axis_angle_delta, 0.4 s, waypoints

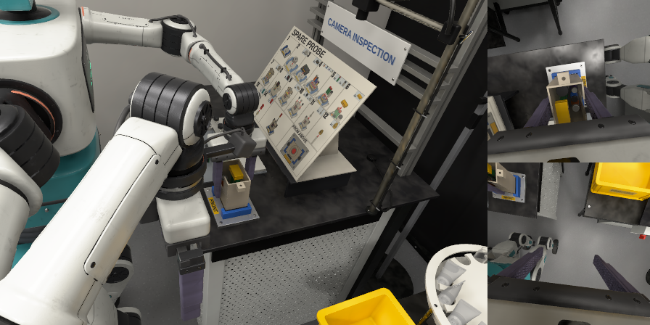R 230 -350 224, 0 0 -100, 0 -100 0, 128. L 425 -59 58, 0 0 -100, -100 1 0, 66. Base. Camera 179 -633 653, 33 70 -63, 93 -35 9

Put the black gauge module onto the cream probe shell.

right position: 0.0 0.0 0.0
left position: 0.0 0.4 6.1; rotation: -0.14 -0.99 0.07 0.3
base: 0.0 0.0 0.0
